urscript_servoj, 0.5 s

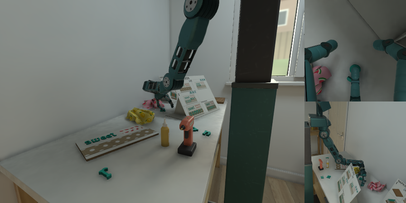R joints 20 23 66 -68 -77 -119, 424 -317 44, -32 -47 -83, -22 88 -41, 72, tips 0 -46 152, 40 23 152, -36 21 152. Torso joints 711. Base. Camera -142 619 287, 60 -78 -19, -80 -61 -3
servoj([0.3501, 0.4033, 1.1490, -1.1903, -1.3362, -2.0683])
rq_move(130)
set_thumb([0.000, -0.046, 0.152])
set_index([0.040, 0.023, 0.152])
set_middle([-0.036, 0.021, 0.152])
set_torso([0.711])
set_base([0.000, 0.000, 0.0000])

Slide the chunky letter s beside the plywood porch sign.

servoj([0.3540, 0.2847, 1.4284, -0.8892, -1.2578, -2.4429])
rq_move(117)
set_thumb([0.000, -0.045, 0.151])
set_middle([-0.044, 0.025, 0.153])
set_base([0.000, 0.000, 0.0003])
